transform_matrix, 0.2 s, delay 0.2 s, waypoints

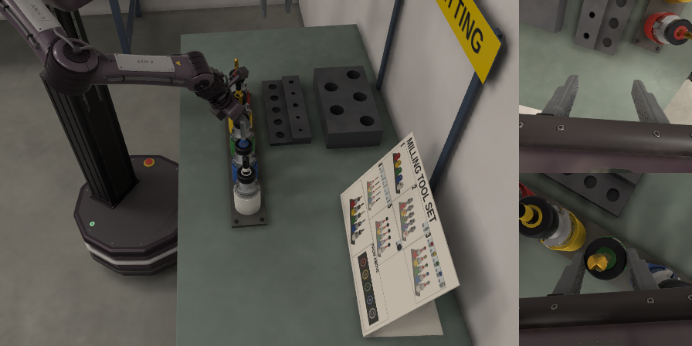R 512 46 160, 16 43 -89, 94 -35 0, 49. L 454 361 315, 0 0 -100, -66 -75 0, 65. Base. Camera 1075 -816 1174, -32 55 -78, 87 49 -1
right matrix: 0.313 0.937 0.158 0.512 0.833 -0.350 0.428 0.046 0.456 -0.002 -0.890 0.160; gripper: 0.049
left matrix: 0.755 -0.656 0.002 0.454 -0.656 -0.755 -0.001 0.361 0.002 0.000 -1.000 0.315; gripper: 0.065
base: 0.000 0.000 0.000

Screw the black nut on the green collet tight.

right matrix: 0.593 0.743 0.310 0.509 0.660 -0.669 0.342 0.046 0.462 0.002 -0.887 0.160; gripper: 0.038
left matrix: 0.748 -0.664 -0.002 0.454 -0.664 -0.748 -0.003 0.361 0.001 0.004 -1.000 0.315
